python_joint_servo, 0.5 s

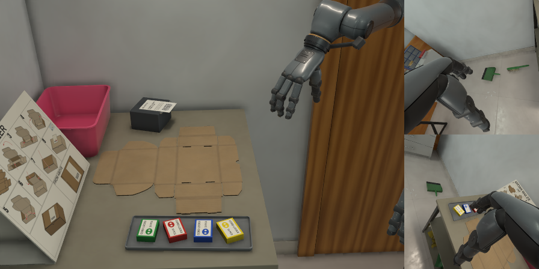R joints -43 23 -10 143 5 -60 15, 331 -286 1073, 0 0 -100, 100 0 0, 96, tips 17 -13 122, 29 106 123, 6 107 125, -18 107 121. L joints -6 11 -35 114 -15 -72 37, 475 102 1044, 0 0 -100, -100 0 0, 96, tips 17 13 122, 29 -106 123, 6 -107 125, -18 -107 121. Torso joints 916. Base. Camera 1149 357 1577, -54 -68 -50, -78 63 -3
right.servo_j([-0.757, 0.398, -0.170, 2.494, 0.096, -1.044, 0.256])
right.gripper.move(0.096)
right.move_thumb(0.017, -0.013, 0.122)
right.move_index(0.029, 0.106, 0.123)
right.move_middle(0.006, 0.107, 0.125)
right.move_ring(-0.018, 0.107, 0.121)
left.servo_j([-0.099, 0.200, -0.607, 1.983, -0.264, -1.260, 0.640])
left.gripper.move(0.096)
left.move_thumb(0.017, 0.013, 0.122)
left.move_index(0.029, -0.106, 0.123)
left.move_middle(0.006, -0.107, 0.125)
left.move_ring(-0.018, -0.107, 0.121)
torso.move(0.916)
base.move(0.000, 0.000, 0.000)

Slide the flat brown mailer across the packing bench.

right.servo_j([-0.758, 0.398, -0.168, 2.492, 0.098, -1.041, 0.255])
left.servo_j([-0.095, 0.197, -0.607, 1.978, -0.264, -1.261, 0.641])
base.move(0.006, -0.001, -0.232)
